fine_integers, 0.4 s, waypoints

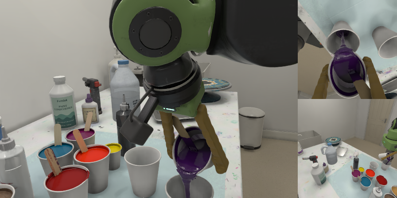R 216 386 136, 35 -36 -87, 71 70 0, 69. Camera -90 527 340, 94 -19 -29, -21 -98 -3
21586,38602,13631,10232,24415,-2760,6909

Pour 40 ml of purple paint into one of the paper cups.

21598,38609,13687,10234,24433,-2750,6265
